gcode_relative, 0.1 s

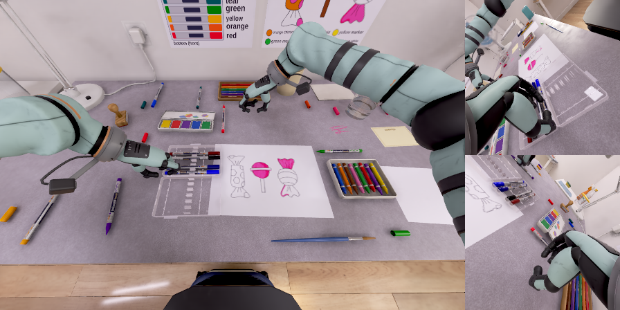R 673 -66 46, 0 0 -100, 0 100 0, 10, tips 14 23 91, 14 56 92, 5 36 63. L 453 164 47, 0 0 -100, -17 99 0, 10, tips 14 -24 91, 14 -55 92, 6 -37 62. Base. Head 0 33. Camera 290 1 385, 55 0 -84, 0 -100 0

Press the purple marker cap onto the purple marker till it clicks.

T1 G91 G1 X0.7 Y-1.8 Z-0.7 A0.2 B0.0 C0.0 S10.3
T2 G91 G1 X0.4 Y-1.7 Z0.1 A0.1 B0.0 C0.0 S9.6
M100 (base) -1.9 5.4 0.0
